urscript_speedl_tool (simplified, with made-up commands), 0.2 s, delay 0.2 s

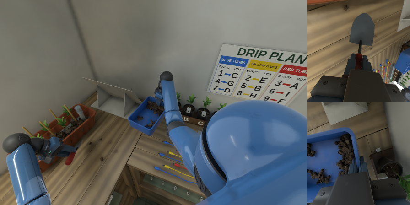R 35 642 674, -18 98 7, 50 3 86, 8. L -422 647 322, 40 87 28, 67 -49 56, 21. Base. Camera 804, 0 68 73, 100 0 0

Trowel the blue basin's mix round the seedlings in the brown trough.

right: speedl(in_tool([0.000, 0.000, 0.000, 0.00, 0.00, 0.00]), a=5)
right: rq_move(255)
left: speedl(in_tool([-0.083, -0.045, 0.014, 0.36, 0.21, 0.64]), a=5)
left: rq_move(255)
set_base([0.000, 0.000, 0.00])
